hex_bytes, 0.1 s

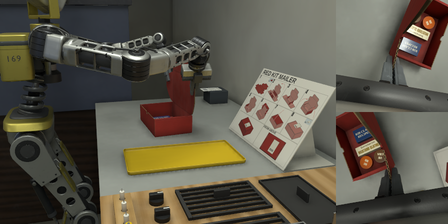R 101 276 1228, -5 89 45, 99 -1 14, 2. L 4 277 1520, 23 89 -39, -88 1 -48, 2. Base. Camera 465, 0 28 96, 100 1 0

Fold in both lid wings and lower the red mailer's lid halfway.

8037C980176A803944FF280183E8008A87F269EFFF800800800
